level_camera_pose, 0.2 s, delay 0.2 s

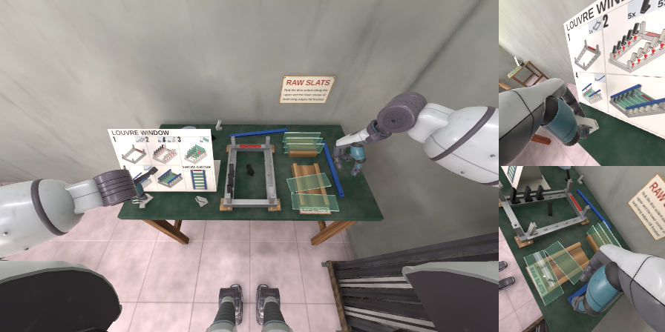R 374 523 366, 20 90 -37, -42 43 80, 24, tips 21 27 153, 23 88 155, 8 54 93. L -445 622 300, -1 100 0, 82 1 -58, 5, tips 22 -40 152, 24 -76 154, 9 -55 79. Base. Head 0 54. Camera 728, 0 81 58, 100 0 0
R593631342520590463458543580024t500500500i500500500m500500500 L389656325499600500582501442005t500500500i500500500m500500500 B500500500 E500500

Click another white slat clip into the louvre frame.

Ri500501500 L394642329500600500560500420000t502482494i503520493
